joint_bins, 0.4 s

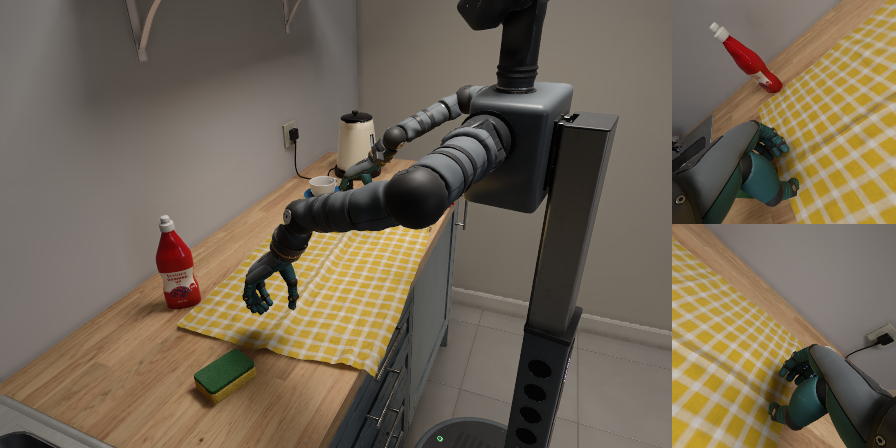R joints 81 42 -102 105 42 -53 66, 496 -94 74, 2 1 -100, 96 27 2, 41, tips 15 19 124, 21 74 125, 4 74 125, -12 75 121, -27 77 109. L joints 60 100 -83 113 66 -43 40, 348 423 82, -15 -3 -99, -96 -25 15, 40, tips 15 -19 124, 21 -74 126, 4 -75 125, -12 -75 122, -28 -77 109. Torso joints 845. Camera -202 962 639, 53 -72 -45, -82 -58 -4

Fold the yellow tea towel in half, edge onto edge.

113 123 121 115 108 139 141 108 128 128 128 128 128 128 128 128 128 128 128 128 128 128 128 122 118 88 120 23 179 218 108 128 128 128 128 128 128 128 128 128 128 128 128 128 128 128 127
